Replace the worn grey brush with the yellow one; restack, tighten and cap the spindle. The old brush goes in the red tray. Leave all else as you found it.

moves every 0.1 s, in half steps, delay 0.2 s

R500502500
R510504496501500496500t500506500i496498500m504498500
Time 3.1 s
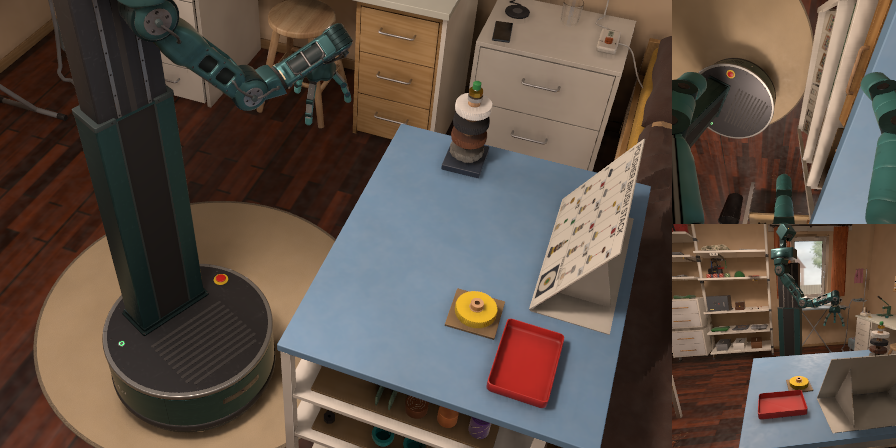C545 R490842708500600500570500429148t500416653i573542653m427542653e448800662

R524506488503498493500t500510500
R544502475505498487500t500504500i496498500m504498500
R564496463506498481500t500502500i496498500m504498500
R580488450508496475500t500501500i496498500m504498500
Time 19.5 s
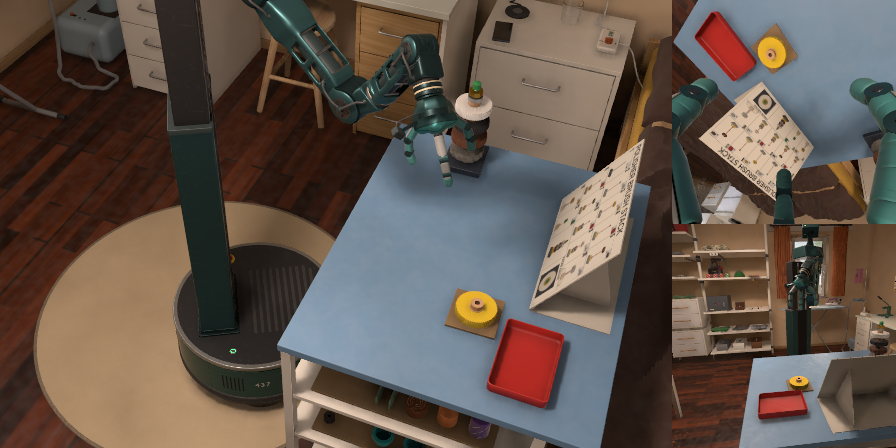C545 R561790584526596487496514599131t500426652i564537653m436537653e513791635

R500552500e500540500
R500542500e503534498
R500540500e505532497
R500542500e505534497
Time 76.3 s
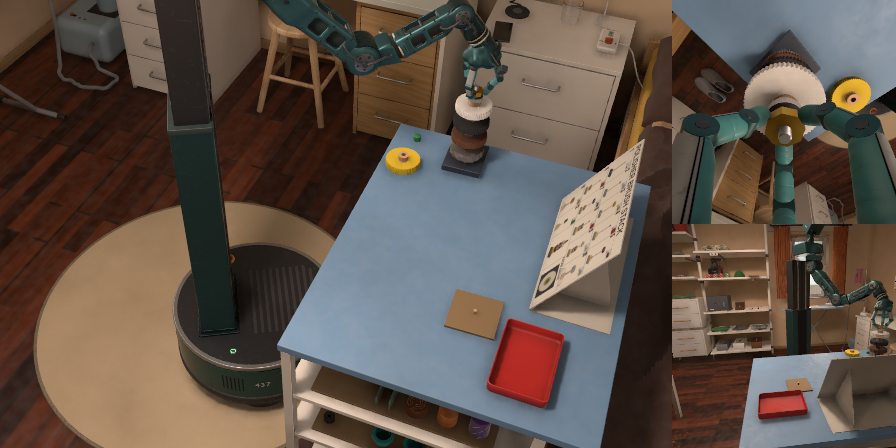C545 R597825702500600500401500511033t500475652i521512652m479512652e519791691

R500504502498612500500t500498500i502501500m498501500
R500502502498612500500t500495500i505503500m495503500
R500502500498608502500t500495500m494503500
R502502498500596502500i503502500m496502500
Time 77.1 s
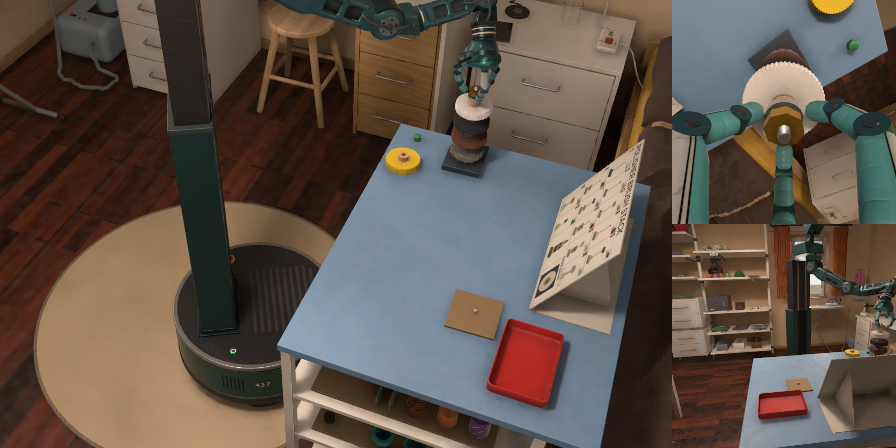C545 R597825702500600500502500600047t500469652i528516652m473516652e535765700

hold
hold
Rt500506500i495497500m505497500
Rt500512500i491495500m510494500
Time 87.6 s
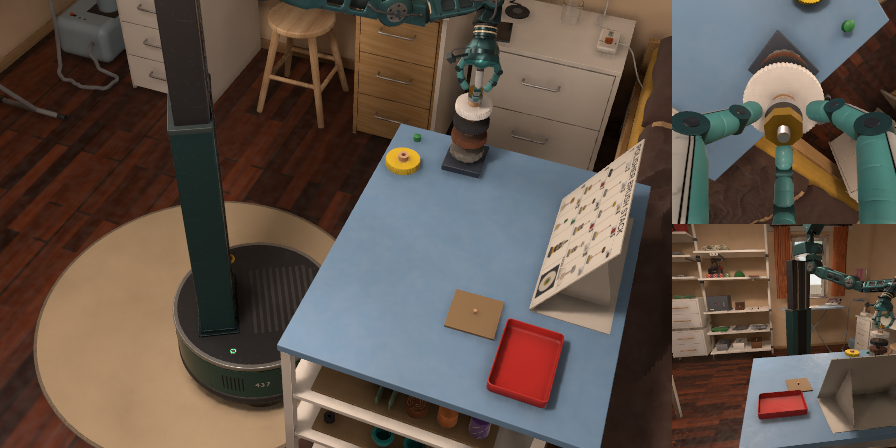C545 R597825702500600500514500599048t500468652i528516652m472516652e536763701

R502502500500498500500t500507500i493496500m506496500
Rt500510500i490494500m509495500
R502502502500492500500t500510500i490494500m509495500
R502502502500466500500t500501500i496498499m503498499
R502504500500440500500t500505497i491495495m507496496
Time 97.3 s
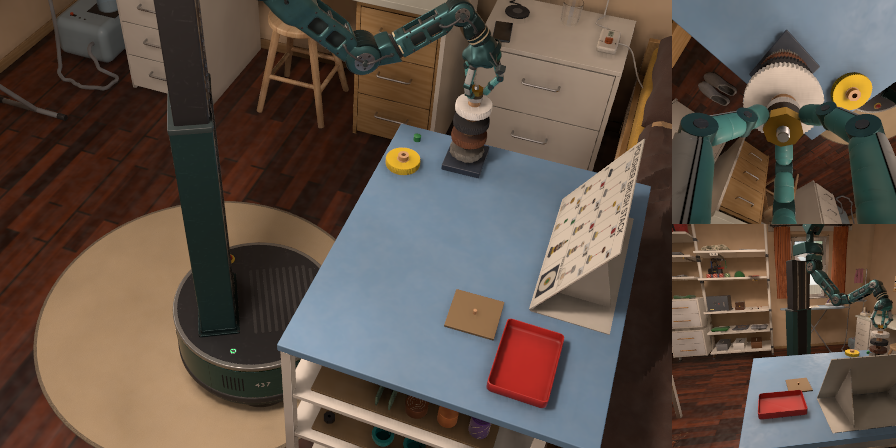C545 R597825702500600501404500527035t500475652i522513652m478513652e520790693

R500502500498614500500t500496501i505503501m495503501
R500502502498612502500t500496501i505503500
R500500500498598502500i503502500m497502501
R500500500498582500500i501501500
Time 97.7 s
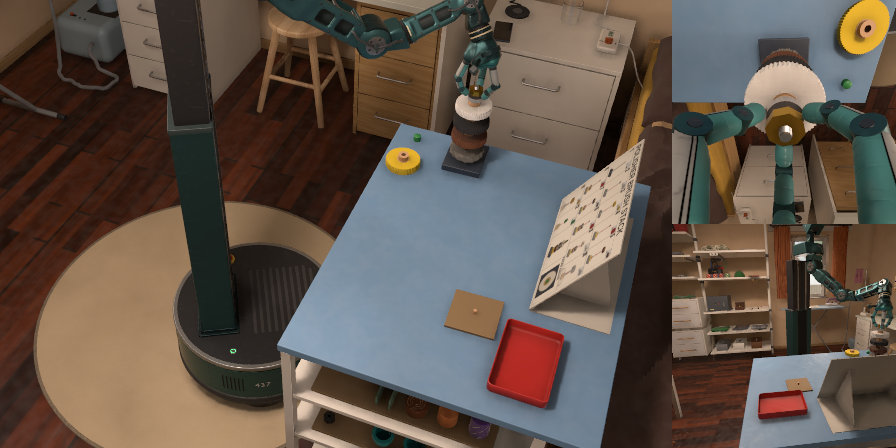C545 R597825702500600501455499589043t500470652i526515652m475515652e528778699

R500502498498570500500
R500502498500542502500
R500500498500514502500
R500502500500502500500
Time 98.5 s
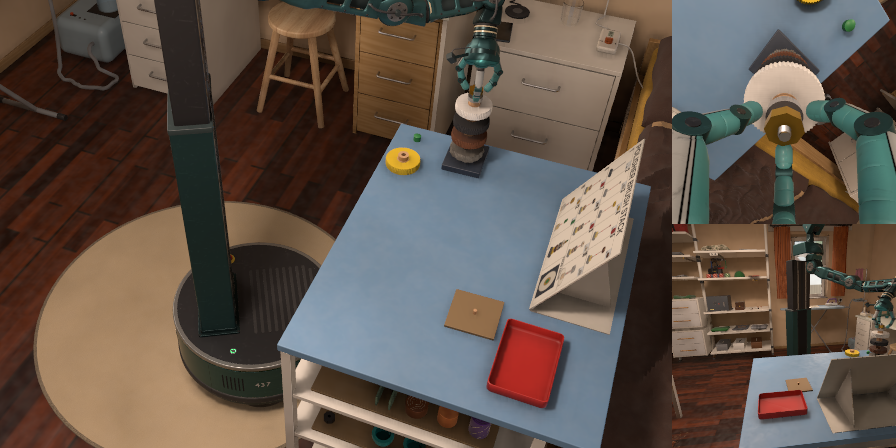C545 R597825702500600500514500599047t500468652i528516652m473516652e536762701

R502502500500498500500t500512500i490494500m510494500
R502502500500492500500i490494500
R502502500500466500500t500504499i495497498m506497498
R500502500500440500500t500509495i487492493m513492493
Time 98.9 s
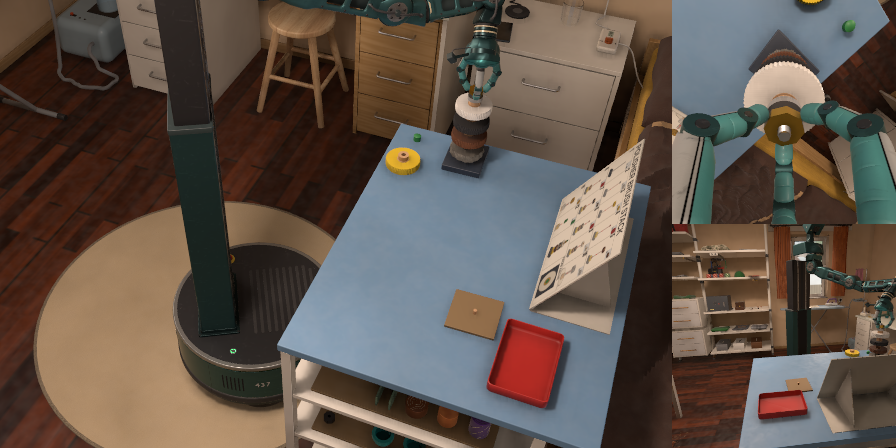C545 R597825702500600500513500599033t500476653i522513653m479512653e536762701

R500504500500424500500t500516491i479488487m521488487
R500502500500408500500t500517491i478487487m522488487
R500502500500396500500i479488488m520488488
R500500498500392498500
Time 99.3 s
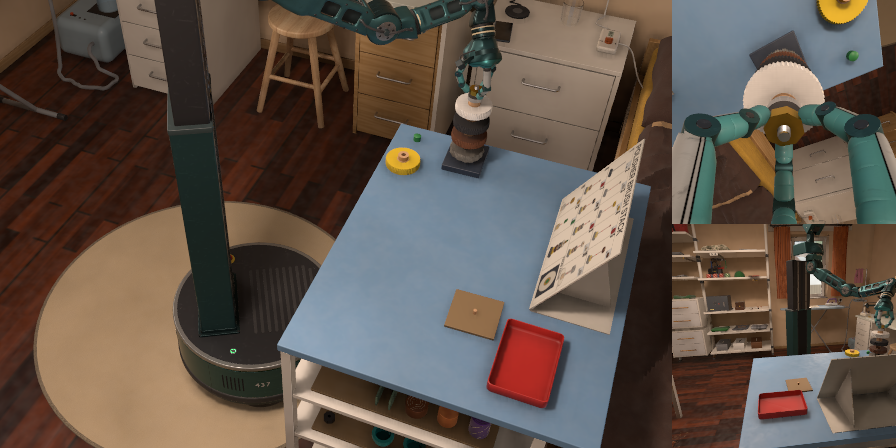C545 R597825702499600500457499590030t500476652i521512652m481511652e527779699

R500500498500390498500i480488489
R502500498500390498500
R502500498500400498500
R502500498500440498500
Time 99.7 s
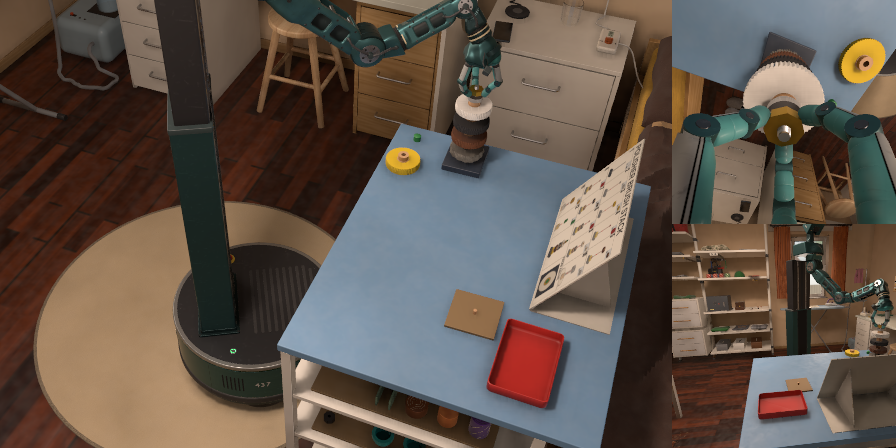C545 R597825702499600500408500540030t500477652i521512652m481511652e521788694

R504500498500480500500
hold
hold
R502502500500500500500
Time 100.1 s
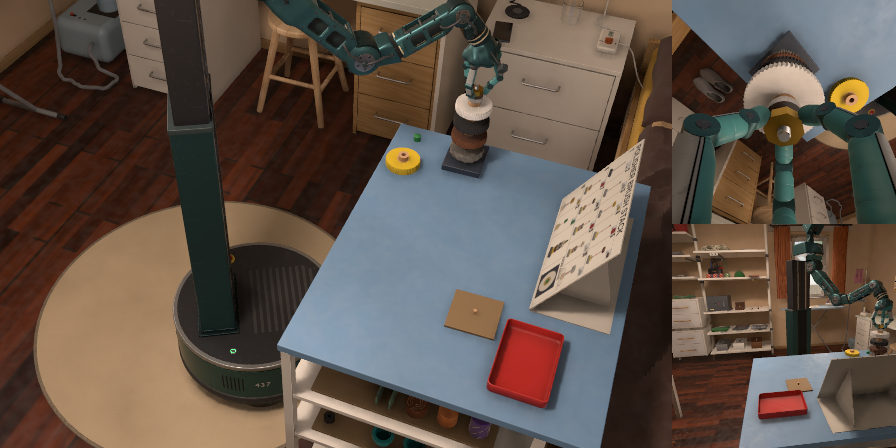C545 R597825702500600499400500504030t500477651i521512652m480511652e518792690

hold
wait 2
R502502498t500513494i484490491m516490491
R504500498502512500500t500505498i494496497m506496497
R502500498502550500500t500499500i501500500m499500500
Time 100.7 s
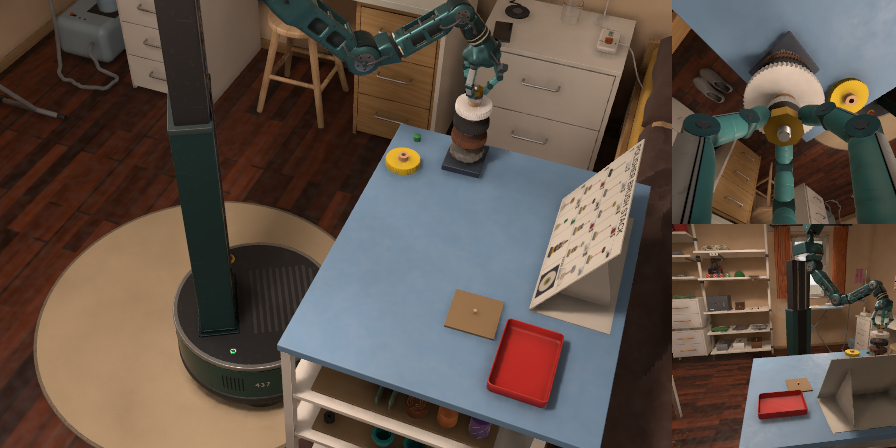C545 R597825702500600499400500503030t500477651i521512652m480511652e518792690

R502500498500590502500t500499500
R502502498500608502500t500498500i501501500m499500500
R502502500500612500500t500498500i502501500m499500500
R502502500498612500500t500495500i505503500m496502500
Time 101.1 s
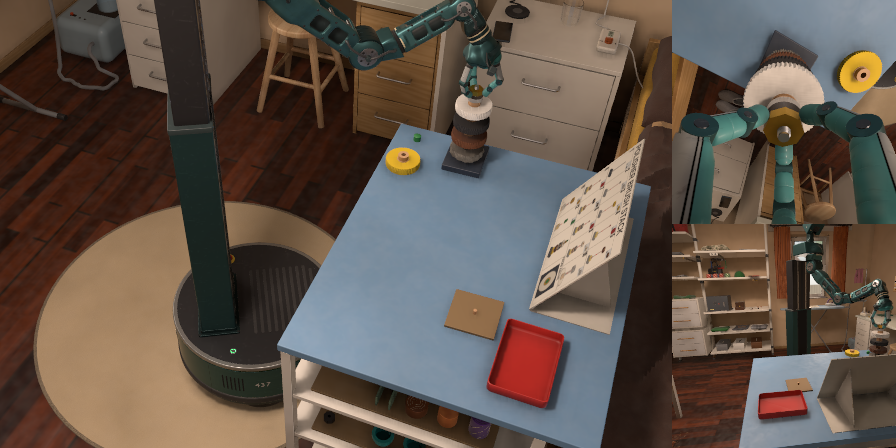C545 R597825702500600501411499546034t500475652i522513652m478513652e520790693

R502502502498608500500t500494500m494503500
R500502500498594500500i504503500
R500502500500582502500
R502502502500570502500
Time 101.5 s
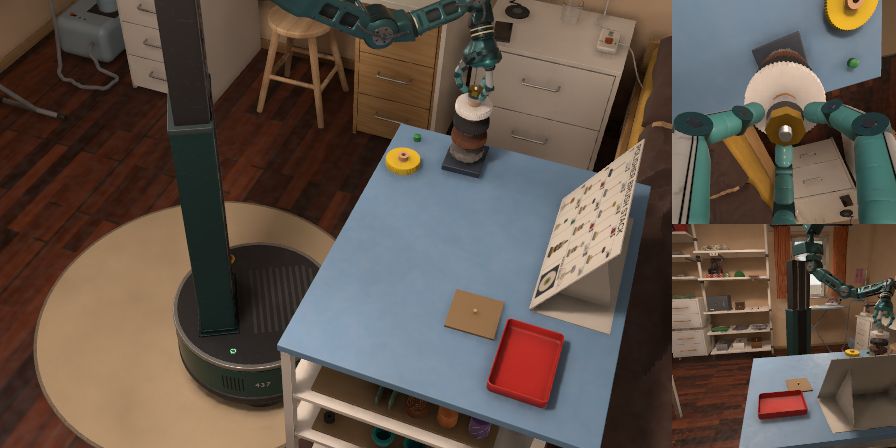C545 R597825701501600500481500598046t500469652i527516652m473515652e530774700

R500500500500542500500
R500500498500514500500
hold
hold
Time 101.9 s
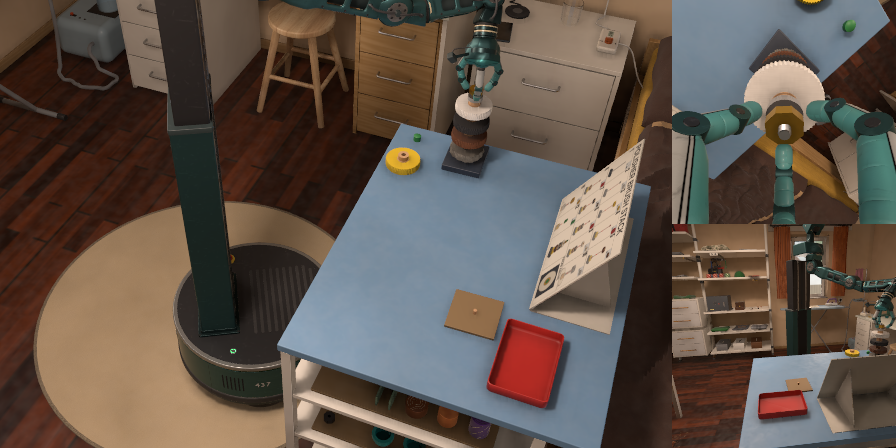C545 R597825701500600500514500599048t500468652i528516652m472516652e536762701

Rt500501500i498499500m502499500
R500504502500498500500t500507500i493496500m507496500
Rt500511500i490494500m510494500
R500504500500492500500t500511500i490494500m510494500
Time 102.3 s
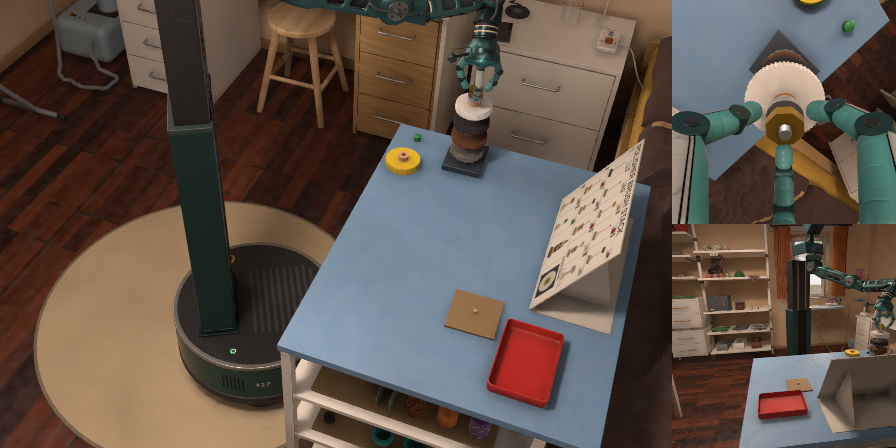C545 R597824702500600500514500599045t500469652i527515652m474515652e536762701

R502502500500466500500t500501500i497498499m504498499
R502502500500440500500t500506497i490494495m509495495
R502504500500424500500t500513493i482490489m517490489
R502502500500408500500i481489490m518490490
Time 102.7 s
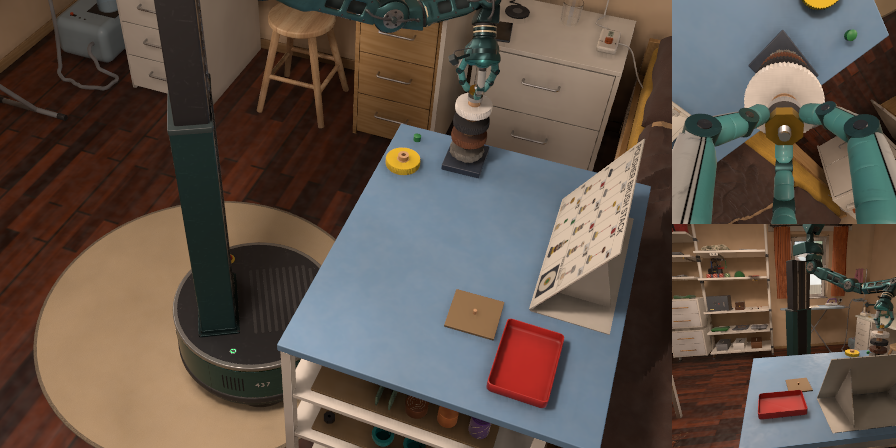C545 R597824702500600500490500599033t500475652i522513653m479512653e532771700

R502502500500396498500t500510496i486492493m514492493
R502500500500392498500t500512495i484490492m516491492
R502500500500390500500t500513494i481489490m518490490
R502500500500390500500t500515493i479488489m520488489
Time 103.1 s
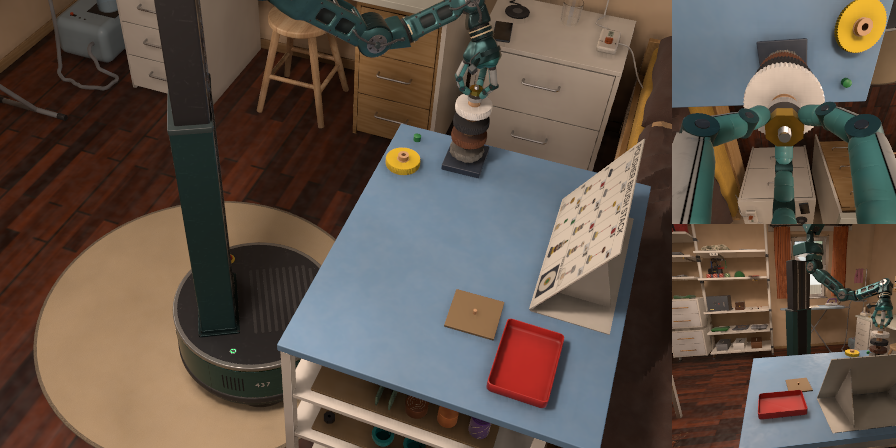C545 R597825702500600500425500566031t500476651i521512652m480512652e523786696

R502500500500400498500
R502500500500440498500
hold
R502500500502498500500
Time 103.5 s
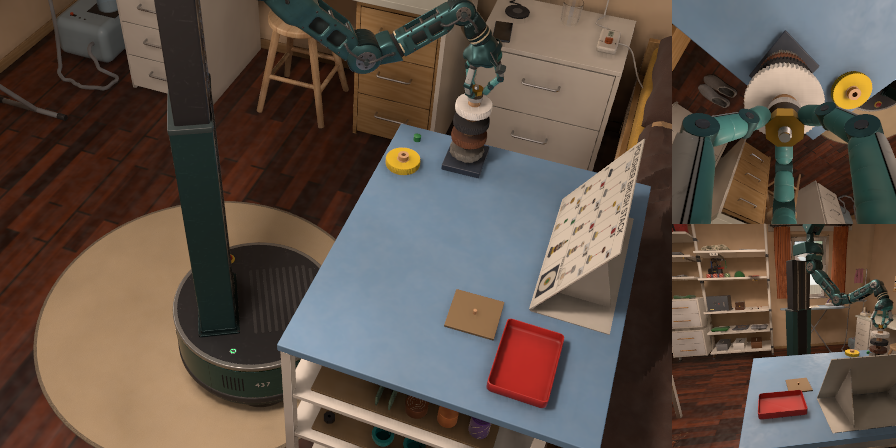C545 R597825702500600500400500507030t500477651i521512652m480512652e519791691

hold
hold
Rt500510496i485491493m515491493
R502500500500510500500t500503499i496497498m505497498
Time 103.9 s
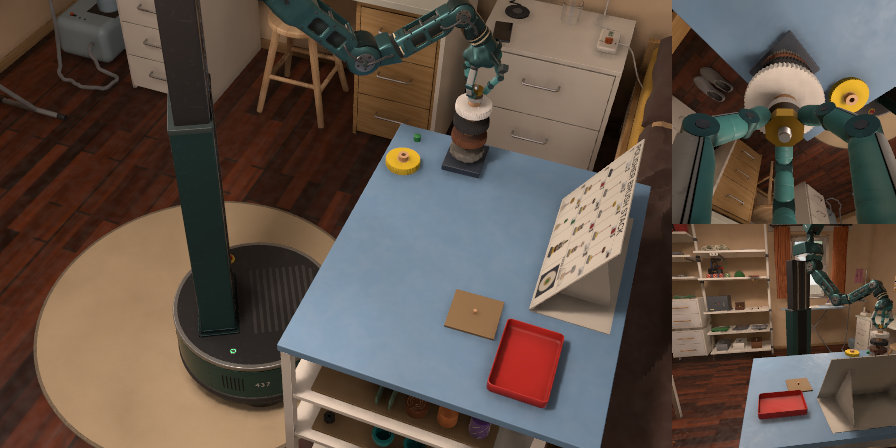C545 R597825702500600500400500504030t500477651i521512652m480512652e519792690

R502500500500548500500t500499500i501500500m499500500
R500502500500590502500t500499500i501501500
R500502500498610502500t500498500i501501500m499501500
R500502502498614502500t500497500i501501500m499501500
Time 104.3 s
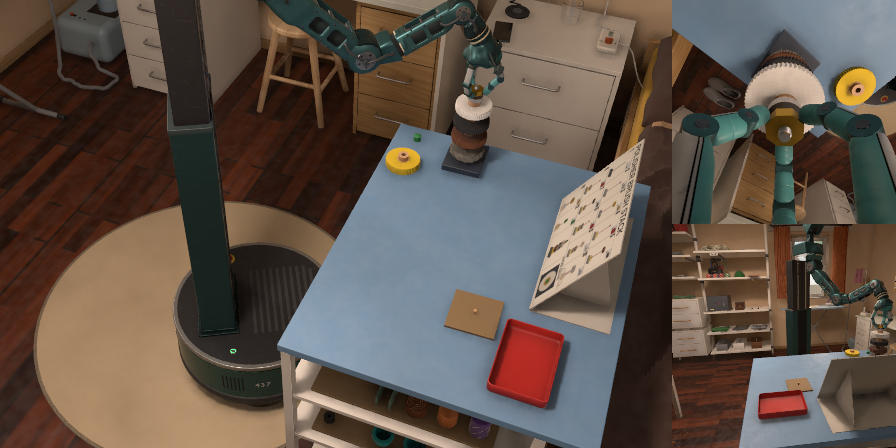C545 R597824702500600501407499536034t500475651i523513652m478513652e520790693

R502502500498614500500t500494500i504502500m495503500
R500502500498610500500t500494500
R500502498498596502500t500496501i504502500
R500502498498580502500
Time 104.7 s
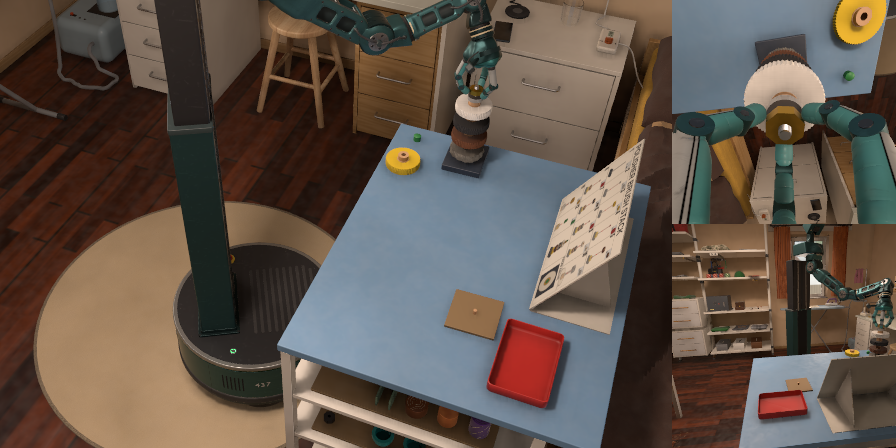C545 R597825702500600501465499594043t500470652i526515652m474515652e528778699

R500500498498570500500m499501500
R500500500500542500500
R500502500500514500500
hold
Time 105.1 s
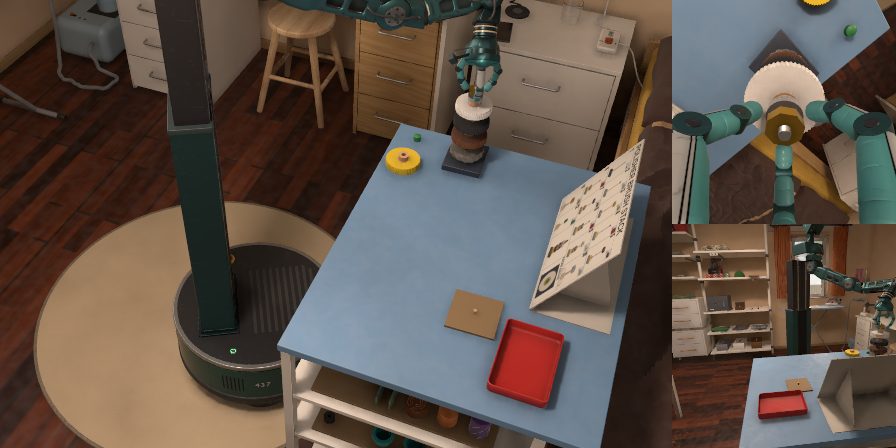C545 R597824702500600500513500599047t500468653i528516652m472516652e536763701

R502502500
hold
hold
Rt500503500i498499500m502499500
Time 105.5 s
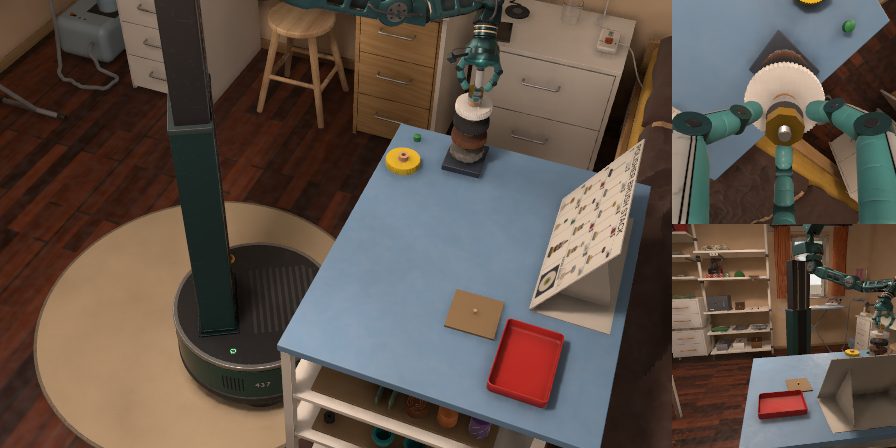C545 R597824702500600500514500599048t500468653i528516652m472516652e536763701

Rt500509500i493496500m507496500
R500502500500498500500t500512500i490494500m510494500
R500502500500492500500t500502500i495497500m505497500
R502502502500466500500t500504498i495497498m506497498
R502502502500440500500t500511495i487492493m513493493
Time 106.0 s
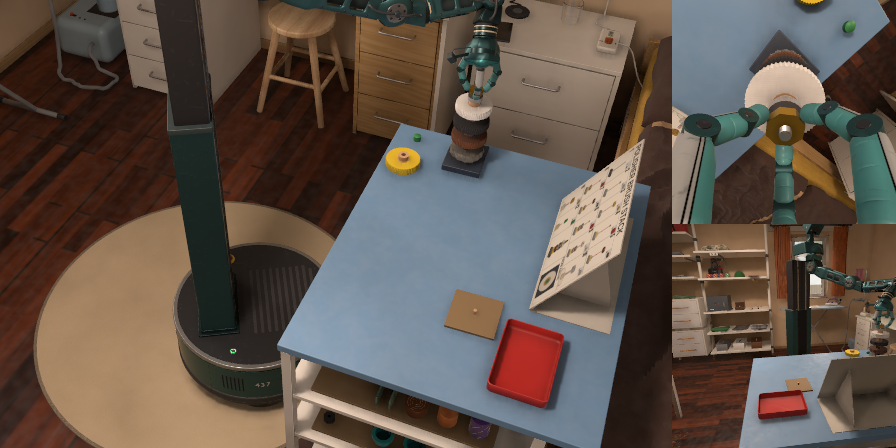C545 R597824701500600500512500599033t500475653i522513653m479512653e535764700

R500502500500424500500t500518491i479488487m520489488
R500500500500408500500t500512495i486492492m513493493
R500500500500396500500m512493494
R498498500500390498500i485491492
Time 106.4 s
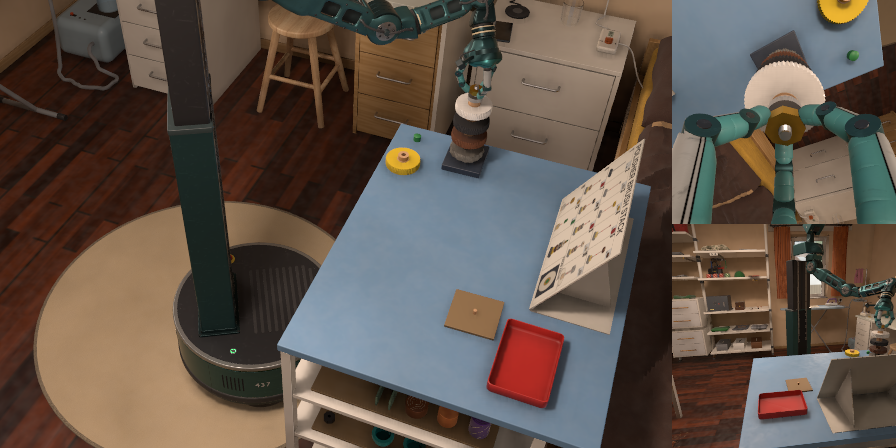C545 R597824702499600500458499591030t500477652i521512652m481511651e527779699

R498498498500390498500t500513494i482489491m515491492
R500498498500390500500t500515493i480488489m517490490
R500496498500400500500t500516493i480487489m518489490
R500496498500440498500
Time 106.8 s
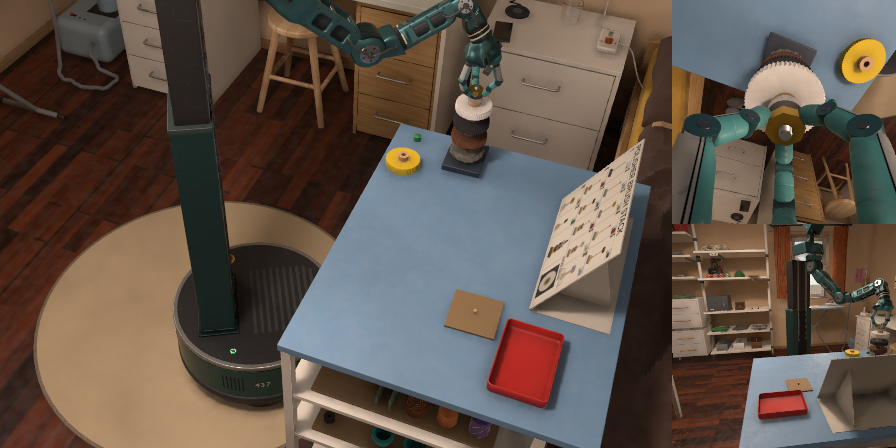C545 R597824702500600500408500540030t500477652i521512651m480511651e521788694

Rt500515493i480487489
hold
R502496496502500500500
hold
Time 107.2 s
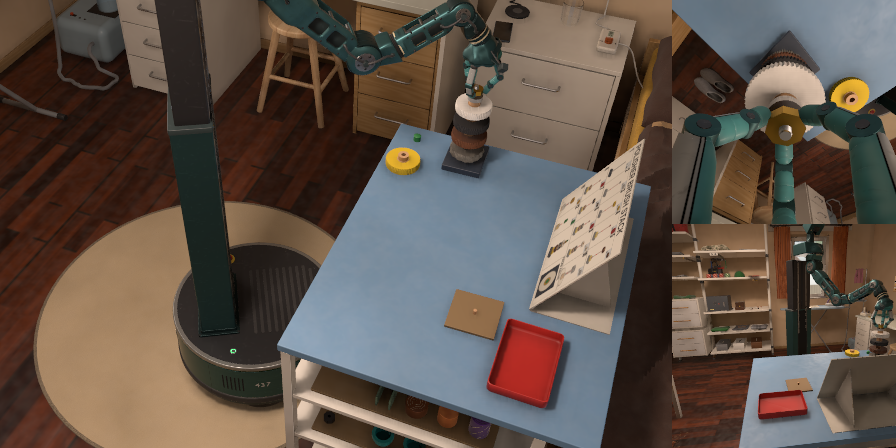C545 R597824702500600499400500504030t500477651i521512651m481511651e519792690

hold
R502498498500502500500t500511496i485491493m513492494
R502500498500510500500t500503499i496497499m504498499
R500502498500548500500t500499500i501500500m499500500
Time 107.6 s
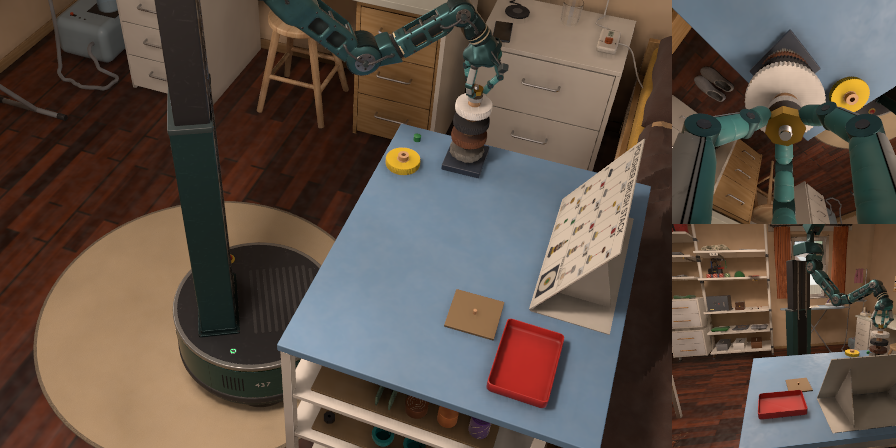C545 R597824702500600500400500504030t500477651i521512651m480511651e519792690

R500502498500588502500t500499500i501501500m499501500
R500502498500608502500t500498499i502501499m499501499
R500502500498612502500t500498499m499501499
R500502500498610500500t500495500i505503500m495503500
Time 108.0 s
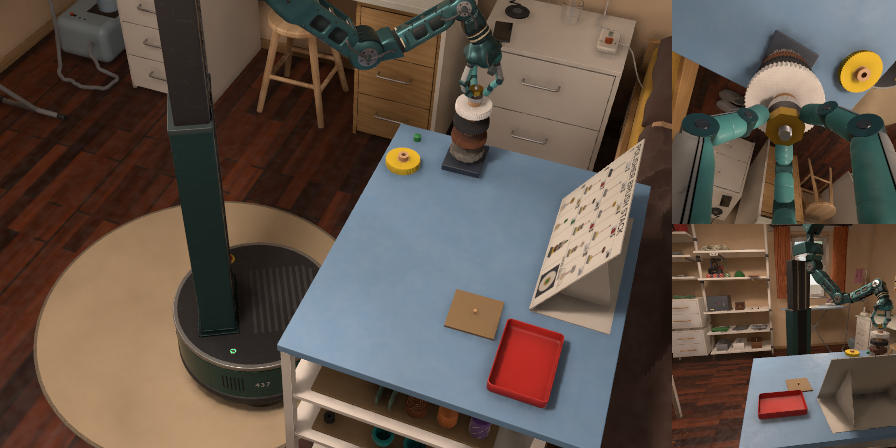C545 R597824702500600501417499556035t500475652i523513652m478513652e521788695

R502502502498608500500t500494501i505503501m494503501
R502502500500596500500i503502501m495503501
R502502500500584500500
R500502500500570500500
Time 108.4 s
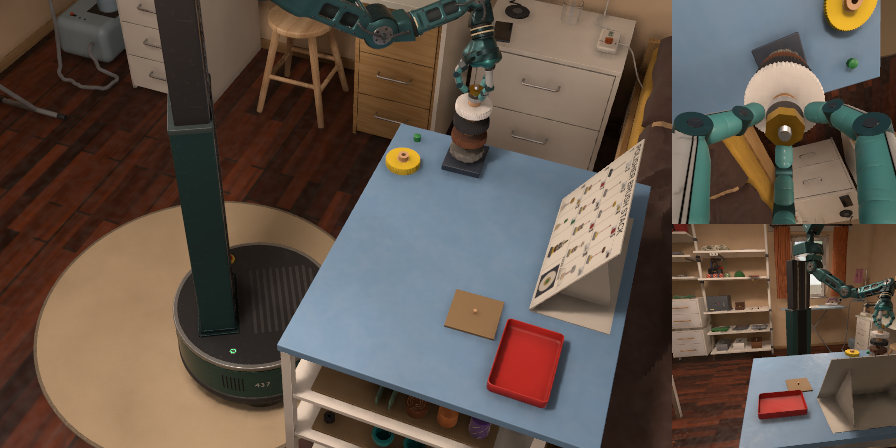C545 R597824702500600500473500596045t500470652i527516652m474515652e528778699

R500500500500540502500t500499500
R500502500500514502500
R500502500
hold
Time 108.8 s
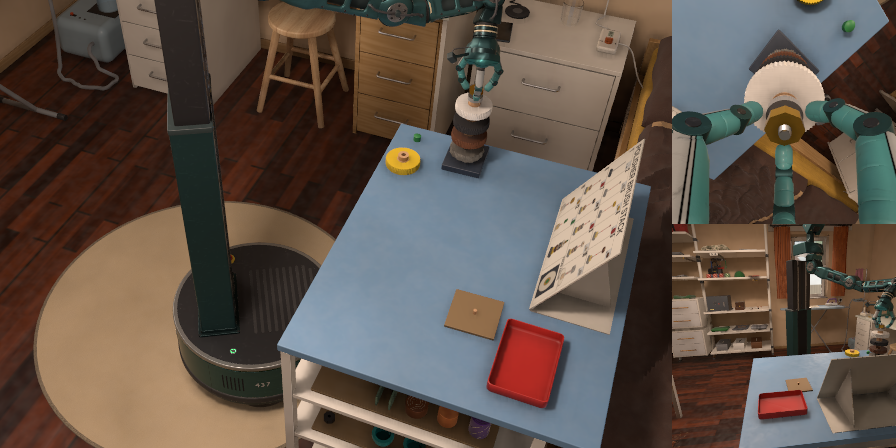C545 R597824702500600500514500599048t500468652i528516652m472516652e536763701

hold
R502504500500498500500t500503500i498499500m503498500
Rt500508500i493496500m507496500
R502502500500498500500t500511500i490494500m510494500
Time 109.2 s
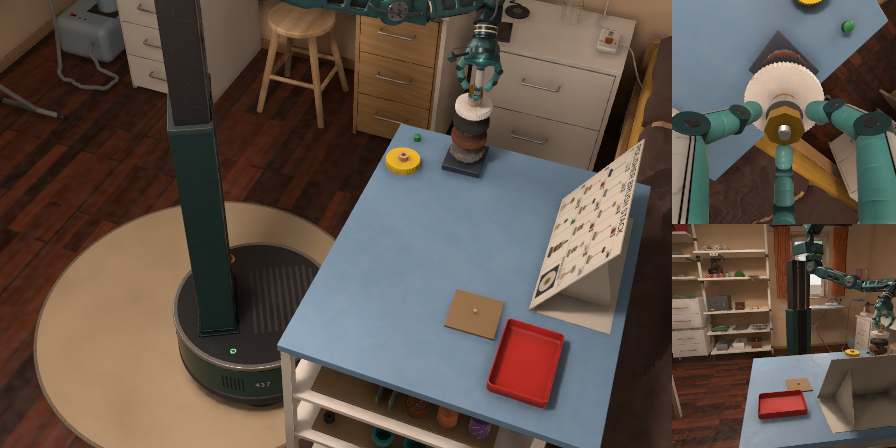C545 R597824702500600500514500599048t500468652i528516652m472516652e536762701

R502502500500492500500t500503500i498499500m502499500
R502502502500466500500t500504498i493496497m507496497
R500502502500438500500t500510495i485491492m515492492
R500502500500420500500t500515493i481489490m518490490
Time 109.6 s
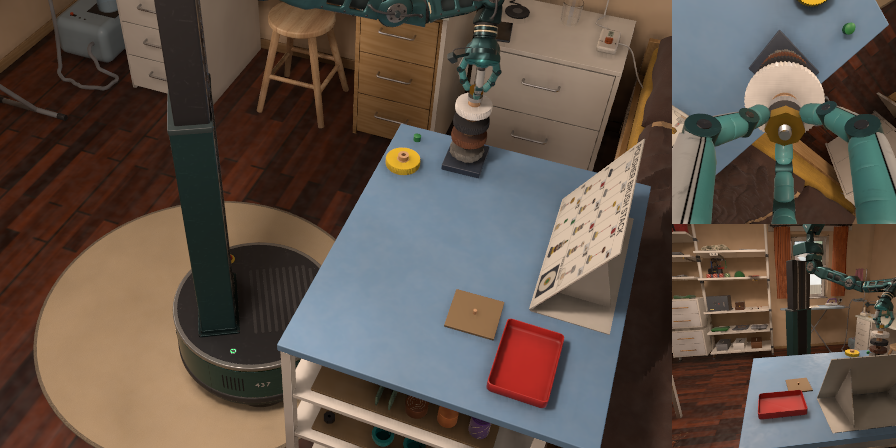C545 R597824702500600500508500600035t500475653i523513653m478513653e536763700

R500500498500406498500t500512495i485491493m513492494
R500498498500394498500
R500498498500390498500t500514495i483490492m515491493
R502498498500390500500t500516494i481489490m518490491
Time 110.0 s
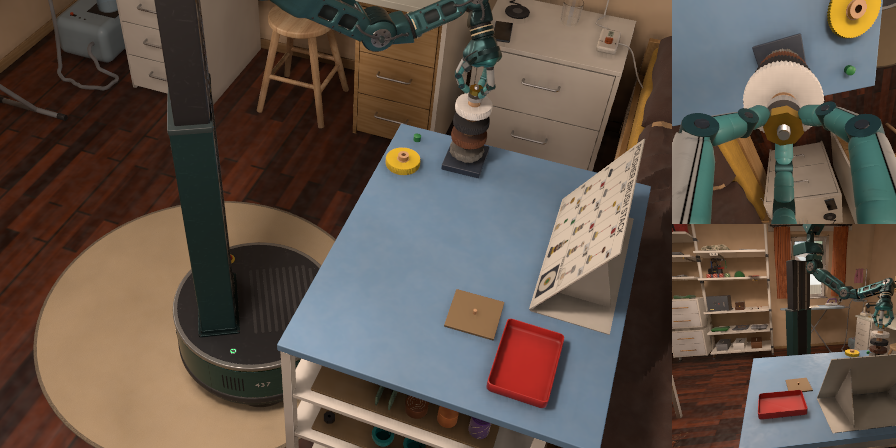C545 R597824702499600500438499579031t500476651i521512652m480511651e525783697

R502496498500390500500t500517493i479488489m519489490
R502496498500404498500
R504496498502444498500
R504496498502482498500
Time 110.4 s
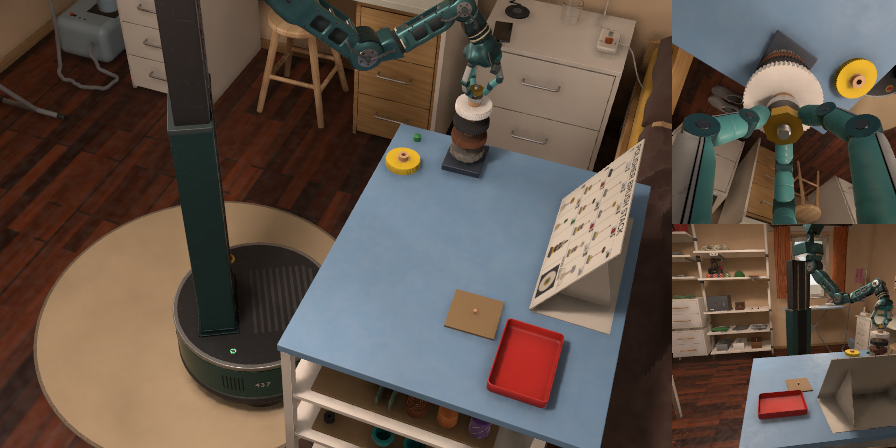C545 R597824702499600499401500512030t500476652i521512652m481511651e519791691

hold
hold
hold
R504500498t500511495i487492493m513492493
R504502498500510500500t500503499i497498499m503498499
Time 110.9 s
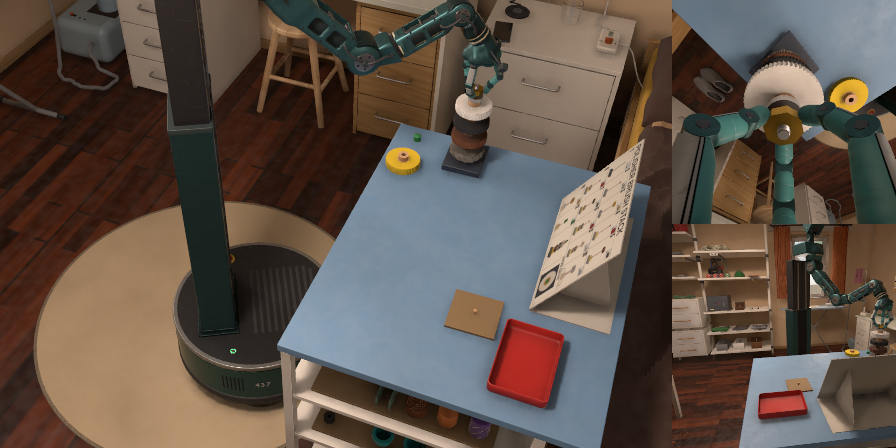C545 R597824702500600500400500503030t500476652i521512652m481511651e518792690

R502502498500550502500t500499500i501500500m499500500
R504502498500590502500t500498500i501501500m499501500
R504504500500608500500t500498500i502501500m499501500
R502502500500612500500t500498500i502501500
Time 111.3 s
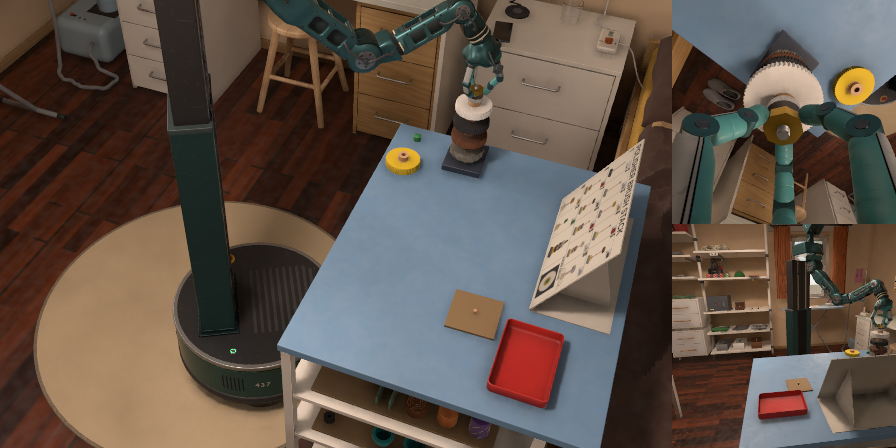C545 R597824702500600500407499537034t500474652i522513652m478513652e520790693

R500502500500612500500t500495500i505503500m496502500
R500500502498608500500t500495500m495503500
R500500502498596502500i504502500
R502502502500584502500
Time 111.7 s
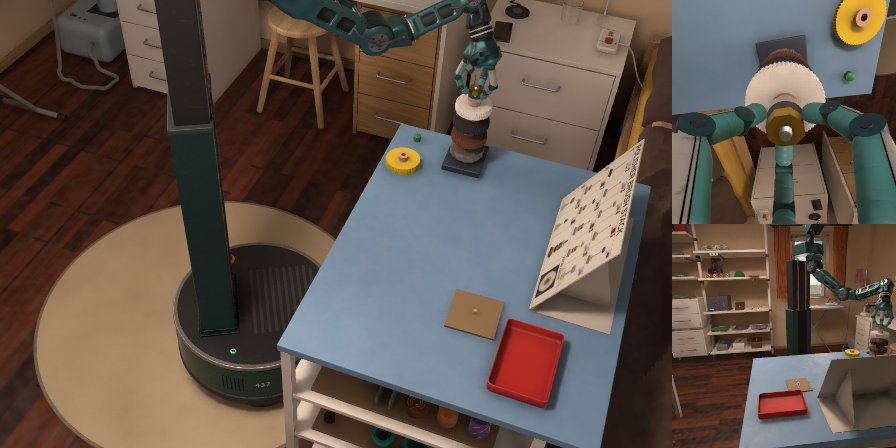C545 R597824702501600501465500594043t500470652i526515652m475514652e528778699

R502502500500570500500t500499500
R500500498500540500500
R500502498
R500502500500502500500
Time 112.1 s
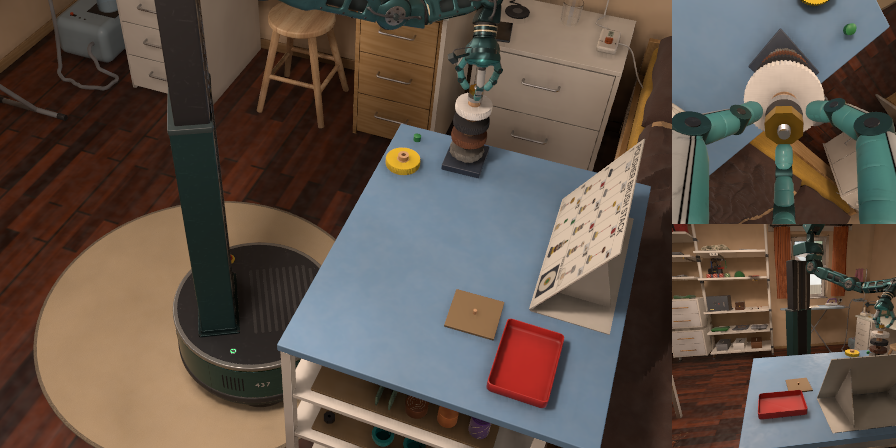C545 R597824702500600500513500599047t500468652i528516652m473516652e536763701

hold
hold
R502504500t500502500i498499500m502499500
R502504500500498502500t500508500i493496500m507496500
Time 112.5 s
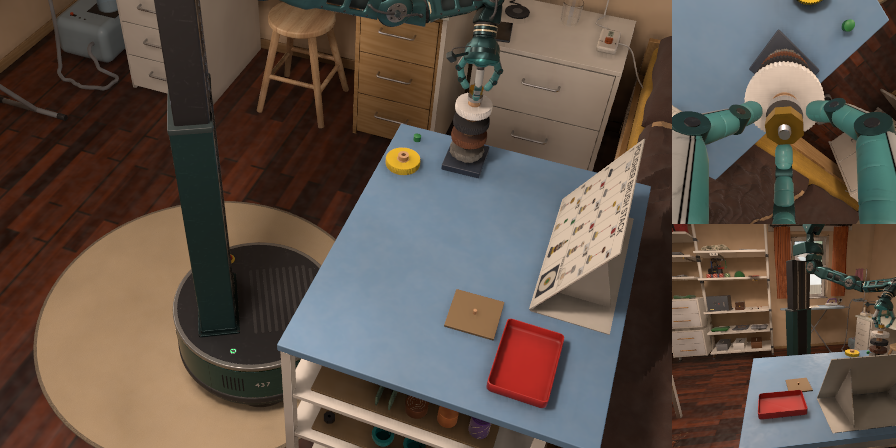C545 R597824702500600500514500599048t500468652i528516652m473516652e536763701

Rt500511500i490494500m509495500
R502502500500492500500t500510500i490494500m509495500
R502502500500466500500t500502499i495497498m504498498
R502502502500438500500t500508495i487492493m511494494
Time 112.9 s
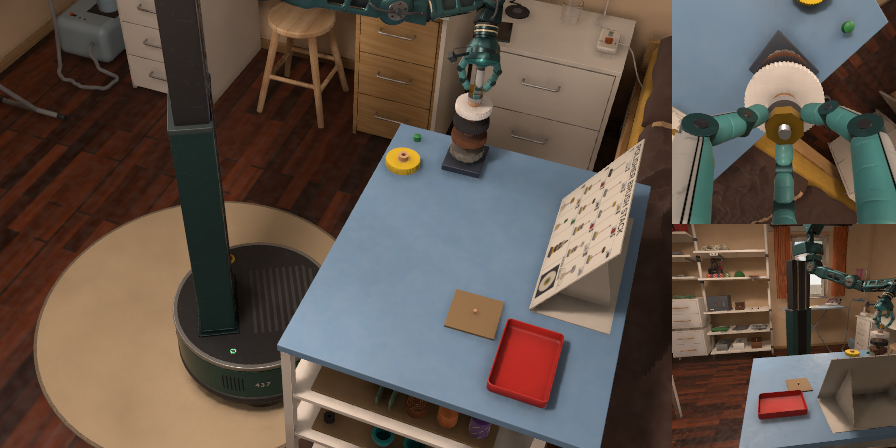C545 R597824702500600500512500599033t500476653i523513653m479512652e536763701

R502502502500418498500t500515492i479488487m519489488
R502500500500404498500t500513494i483490491m515491492
R502498500500396498500t500511495i485491492m514492493
R502498500500390500500t500513495i483490491m516491492
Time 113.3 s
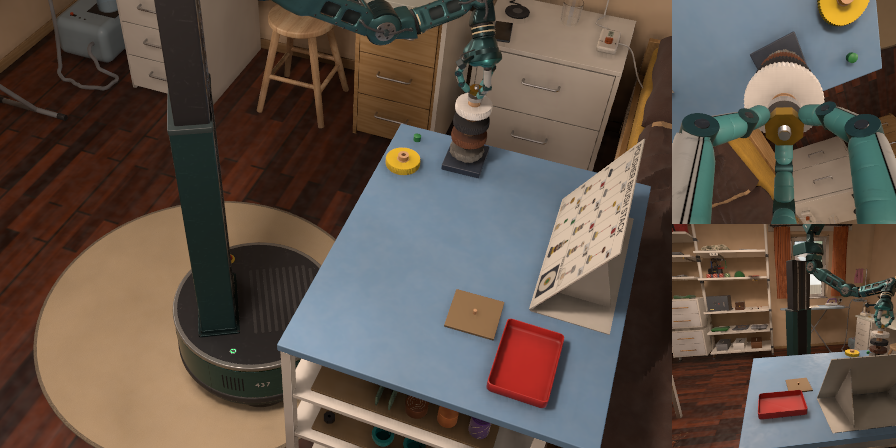C545 R597824702499600500456500590031t500476651i521512652m480511651e527780699

R502498500500390500500t500515493i481488489m518489490
R500496500500390498500
R500496500500404498500i480488489
R502496500500446498500
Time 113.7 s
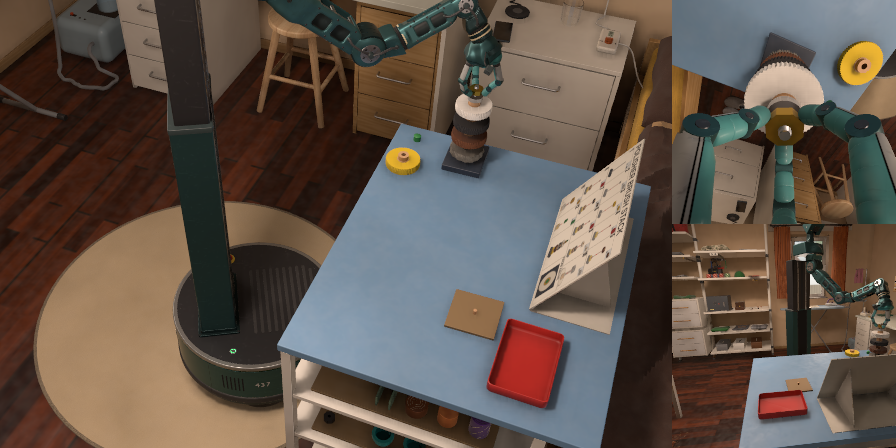C545 R597824702499600500407499538031t500477651i521512652m480511651e521788694

R502496498502482498500
hold
hold
R502498500500504500500t500509496i487492493m513492494
